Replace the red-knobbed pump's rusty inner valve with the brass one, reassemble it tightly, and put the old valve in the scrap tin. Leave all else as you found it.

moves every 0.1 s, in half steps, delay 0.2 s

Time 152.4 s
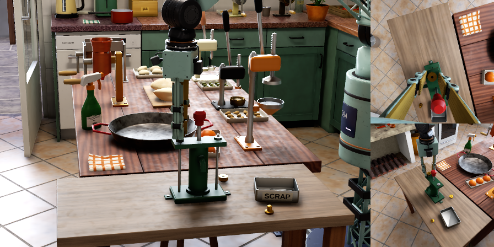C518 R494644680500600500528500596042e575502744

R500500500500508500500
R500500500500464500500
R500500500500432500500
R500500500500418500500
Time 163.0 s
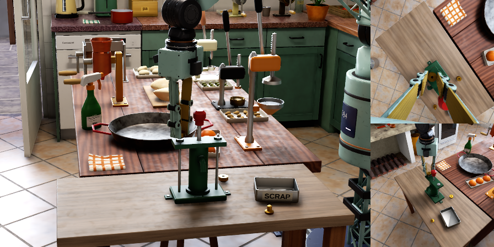C518 R494644680500600500551500586031e575501744

R500498500500416500500
R500498500500416500500
R500498500500416500500
R500498500500416500500
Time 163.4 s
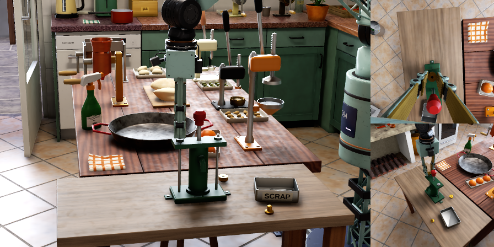C518 R494644680500600500501500600031e575502744

R500498500500416500500
R502498501500416500500
R502498501500422500500
R500498500500450500500
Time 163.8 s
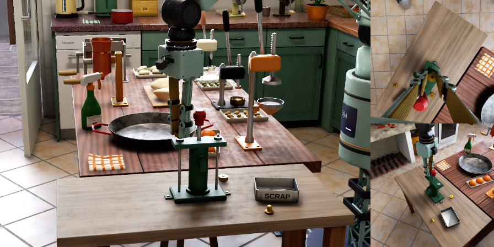C518 R494644680500600500436500577031e575502744

hold
hold
hold
R500500500500500500500
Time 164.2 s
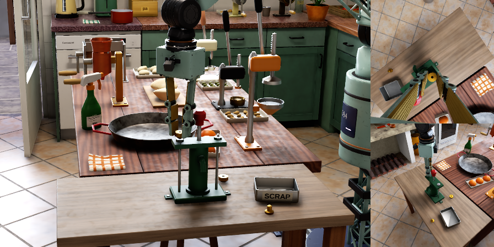C518 R494644680500600500416500555031e575502744

R502500501500500500511
R500500500500502500500
R500500500500510500500
R500500500500538500500
R502500501500566500500
R500498500500582500500
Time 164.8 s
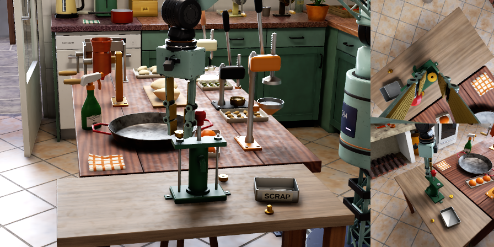C518 R494644680500600500418500557042e575502744

R500500500500584500500
R500500500500584500500
R500500500500584500500
R500500500500584500500
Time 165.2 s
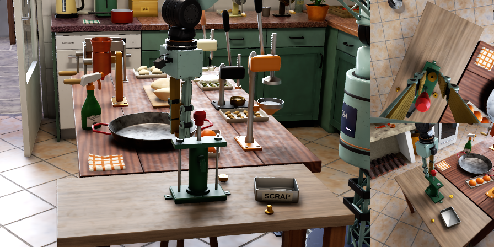C518 R494644680500600500453500588042e575502744

R500500500500584500500
R500500500500584500500
R500500500500578500470
R500500500500548500500
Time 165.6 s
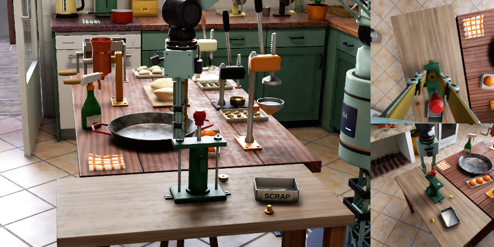C518 R494644680500600500520500598042e575502744

R500500500500508500500
R500500500500464500500
R500500500500432500500
R500500500500418500500
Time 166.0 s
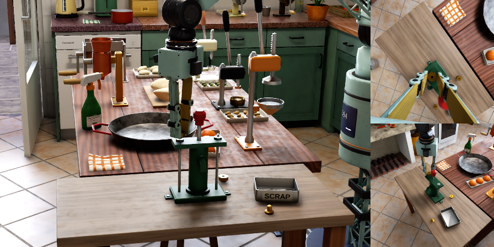C518 R494644680500600500554500584033e575502744

R500500500500414500500
R500500500500414500500
R500500500500416500500
R500500500500416500500
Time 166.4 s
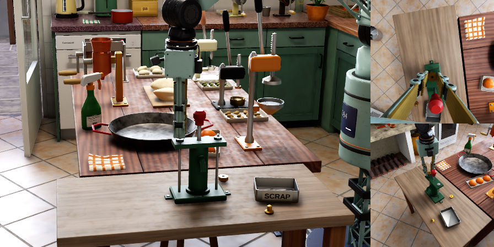C518 R494644680500600500501500600031e575502744

R500500500500416500500
R500500500500416500500
R500500500500422500511
R500500500500452500500
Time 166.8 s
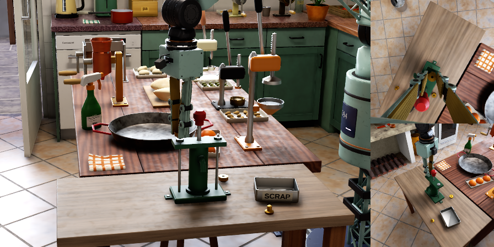C518 R494644680500600500442500582031e575502744

R500500500500492500500
R500500500500536500500
R500500500500568500500
R500500500500582500500
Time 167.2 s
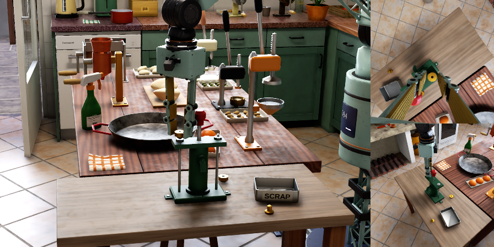C518 R494644680500600500418500557042e575502744

R500500500500584500500
R500500500500586500500
R500500500500586500500
R500500500500584500500
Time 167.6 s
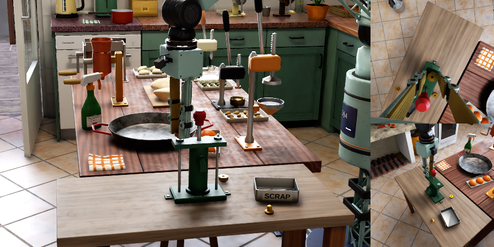C518 R494644680500600500459500591042e575501744

R500500500500584500500
R500500500500584500500
R500500500500578500470
R500500500500546500500
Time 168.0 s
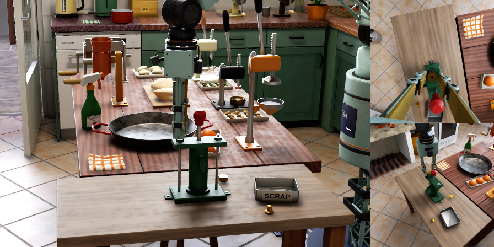C518 R494644680500600500521500598042e575502744

R500500500500508500500
R500500500500464500500
R500500500500432500500
R500500500500418500500
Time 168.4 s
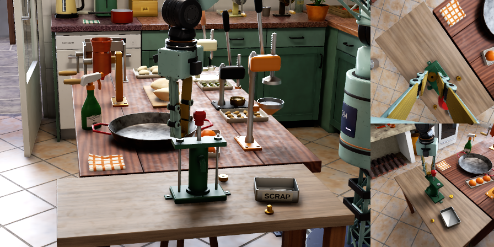C518 R494644680500600500553500585031e575502744

R500500500500414500500
R500500500500414500500
R500500500500416500500
R500500500500416500500
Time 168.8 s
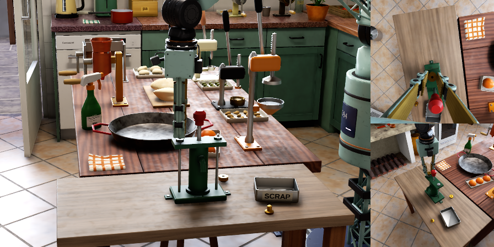C518 R494644680500600500501500600031e575502744

R500500500500416500500
R500500500500416500500
R500500500500422500511
R500500500500452500500
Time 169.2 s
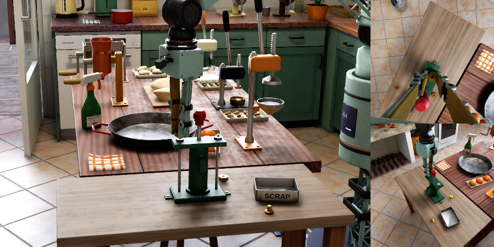C518 R494644680500600500442500582031e575501744

R500500500500492500500
R500500500500536500500
R500500500500568500500
R500500500500582500500
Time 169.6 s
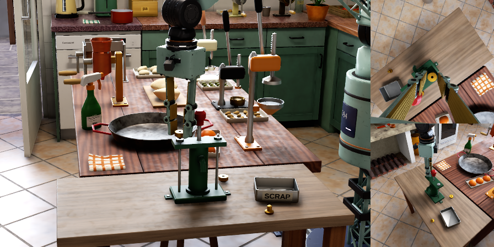C518 R494644680500600500418500557042e575501744

R500500500500584500500
R500500500500584500500
R500500500500584500500
R500500500500584500500
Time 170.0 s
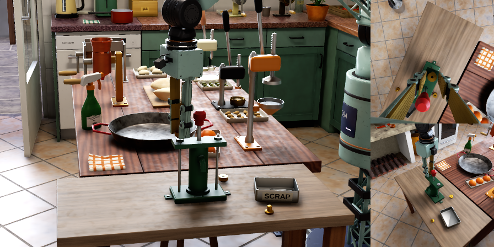C518 R494644680500600500459500591042e575501744

R500500500500584500500
R500500500500586500500
R500500500498578499470
R500500500498546499500
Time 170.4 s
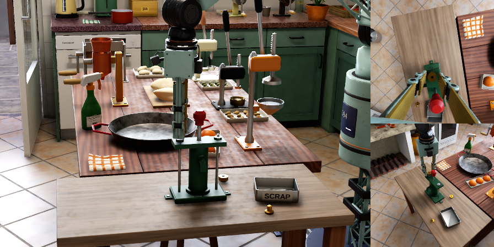C518 R494644680500600500520500598042e575502744

R500500500500508500500
R500500500500466500500
R502500501500432500500
R502500501500416500500
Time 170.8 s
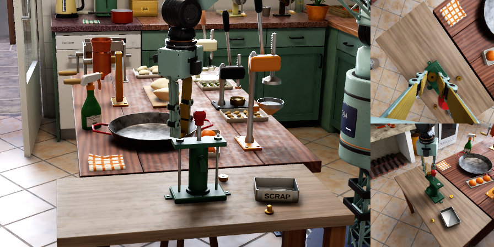C518 R494644680500600500553500585031e575501744

R502500501500414500500
R502500501500416500500
R502500501500416500500
R502500501500414500500
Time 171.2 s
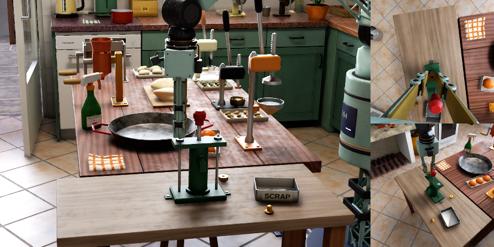C518 R494644680500600500509500600031e575501744

R502500501500414500500
R502500501500416500500
R502500501500422500500
R502500501500450500500
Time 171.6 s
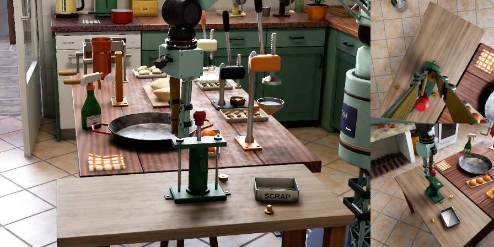C518 R494644680500600500442500582030e575501744

R502500501500480500500
hold
hold
R500500500500500500500
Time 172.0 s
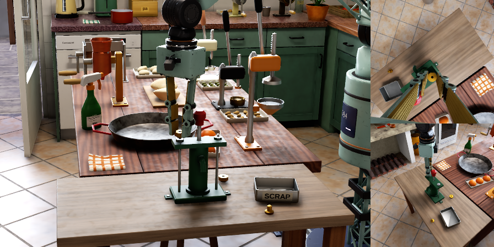C518 R494644680500600499416500555030e575501744

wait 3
R500500500500502500511
R502500501503510499500
R502500501503538499500
R500500500500568500500
R499500502500582500500
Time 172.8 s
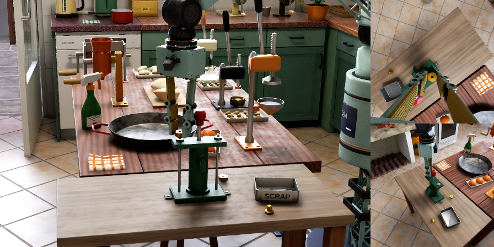C518 R494643680500600500420500560041e575501744

R500500500500584500500
R500500500500584500500
R500500500500584500500
R500500500500584500500
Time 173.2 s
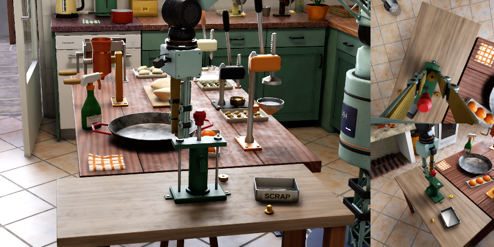C518 R494644680500600500467500594042e575501744

R500500500500584500500
R500500500500584500500
R500500500500578500470
R500502500500548500500
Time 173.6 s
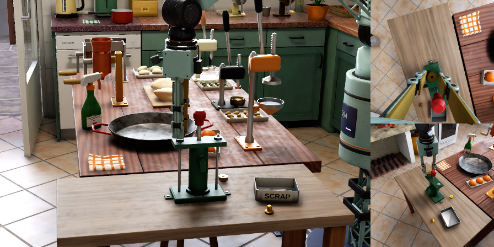C518 R494643680500600500528500596042e575502744

R500500500500510500500
R500498500500464500500
R500498500500432500500
R500498500500416500500
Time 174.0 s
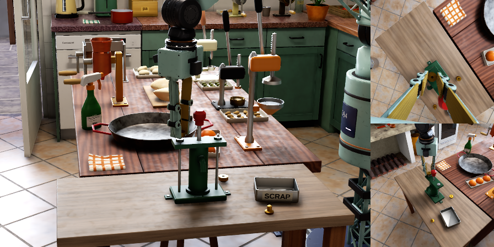C518 R494644680500600500553500585031e575502744

R500498500500414500500
R500498500500416500500
R500498500500416500500
R500498500500416500500
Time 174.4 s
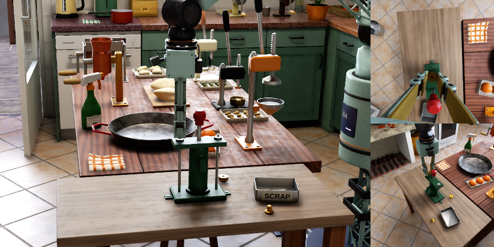C518 R494644680500600500500500600030e575502744

R500498500500416500500
R500498500500416500500
R500498500500422500512
R500498500500452500500
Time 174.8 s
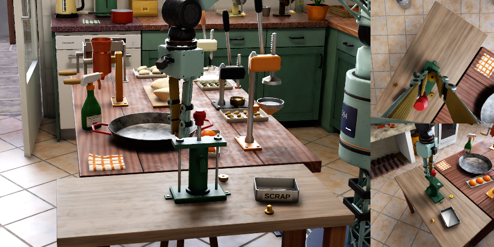C518 R494644680500600500436500577030e575502744

R500498500500492500500
R502498501500536500500
R502502501500568500500
R500502500500582500500
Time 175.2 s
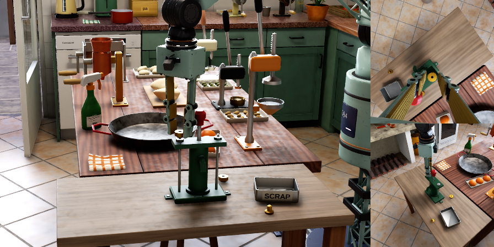C518 R494643680500600500420500559043e575501744

R500500500500584500500
R500500500500584500500
R500500500500584500500
R500500500500584500500
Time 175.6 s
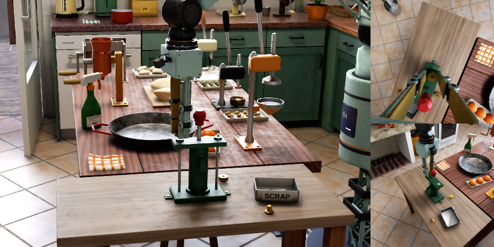C518 R494643680500600500459500591043e575501744

R500500500500584500500
R500500500500584500500
R500500500500578500469
R500500500500548500500
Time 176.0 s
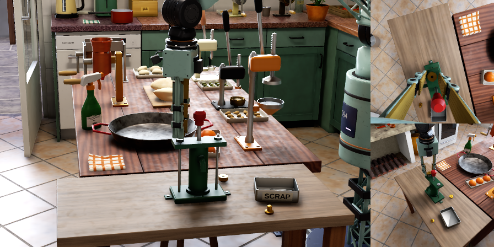C518 R494643680500600500528500596043e575501744

R500500500500510500500
R500500500500466500500
R500500500500432500500
R500500500500418500500
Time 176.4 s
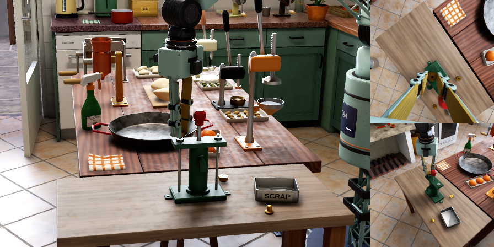C518 R494643680500600500551500586030e575502744

R500500500500416500500
R500500500500418500500
R500500500500418500500
R500500500500418500500
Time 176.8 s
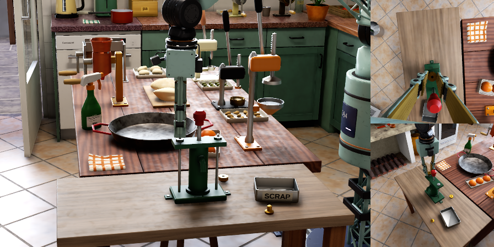C518 R494643680500600500494500600030e575501744

R500500500500418500500
R500500500500418500500
R500500500500424500500
R500496500500448500500
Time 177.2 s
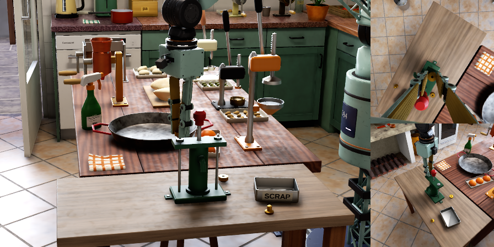C518 R494643680500600500439500579030e575501744

R500494500500474500500
hold
R500500500500498500500
hold
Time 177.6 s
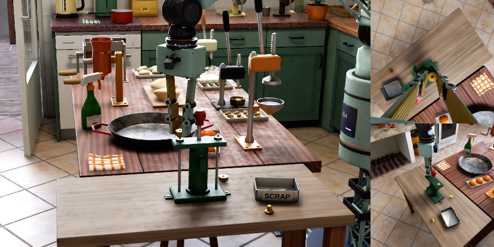C518 R494642680500600500416500555030e575501744

R500500500
R500496500
R496484501500506500500
R489476502500510500500
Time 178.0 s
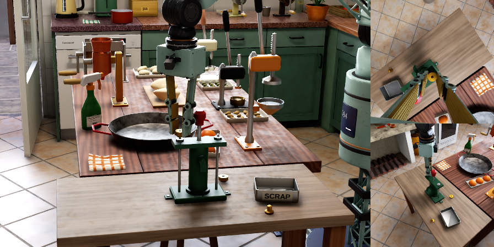C518 R494643680500600500416500555030e575501744

R474480512500514500500
R461496526500518500500
R453520547500524500500
R454542562498528499500
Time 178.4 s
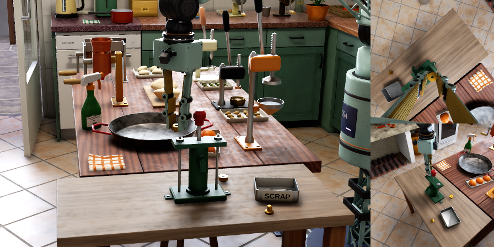C518 R490639682500600500421499561030e575500745

R463566559497532501500
R474584548499534502500
R483596534501534503500
R486600527501532503500
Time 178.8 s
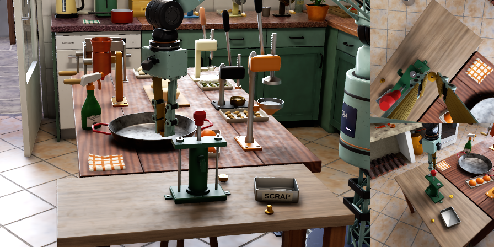C518 R482649693501600499436501577030e567505751

R489604524501532503500
R490602522501534503500
R491600518499532502500
R493592514499530502500
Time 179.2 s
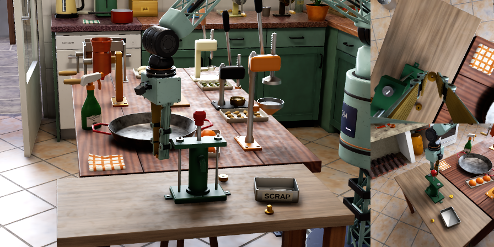C518 R479668698501600500454500589030e560515750

R495572507499524502500
R497552501499516502500
R500532500499510502500
R500522500500506500500
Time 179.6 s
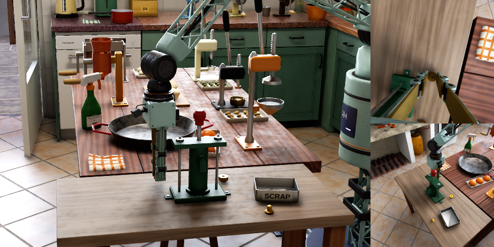C518 R477688701500600500475500597030e554527749

R502508501500504500500
hold
hold
R500502500500500500514
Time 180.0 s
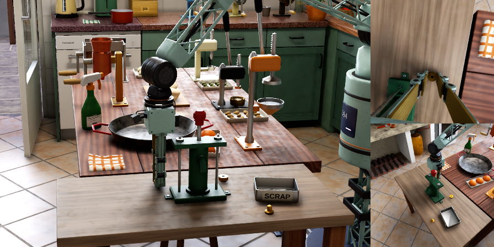C518 R477692701500600500480500598030e553530748

hold
hold
hold
R500496500
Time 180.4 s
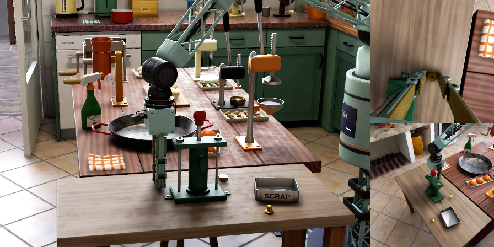C518 R477692701500600500480500598044e553530748

R500482500
R498460499
R495430496
R491410490
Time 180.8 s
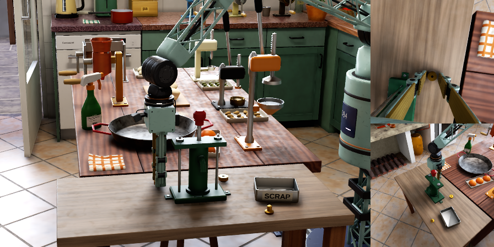C518 R477690701500600500480500598044e553529749

R493400478
R496396464501500498530
R504398455
R510398448
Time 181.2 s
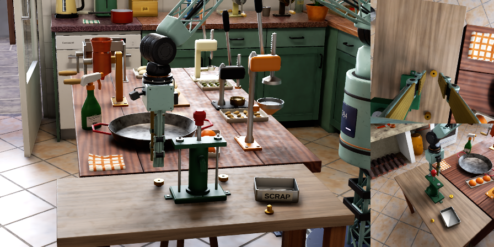C518 R476671698499600499480500598044e557520750

R520408452
R526418458
R540438466
R559454473
